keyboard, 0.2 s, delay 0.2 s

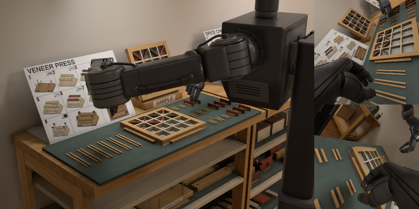R 160 630 1739, -20 98 0, -39 -8 -92, 12, tips 12 27 105, 19 51 105, 5 51 105, -8 33 56, -18 33 51. L -150 541 1382, 0 100 0, -2 0 -100, 13, tips 13 -27 105, 20 -52 106, 5 -52 105, -8 -34 56, -18 -33 50. Base. Camera 705, 0 35 94, 100 0 0

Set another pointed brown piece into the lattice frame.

R> d26 f7 w20 e7
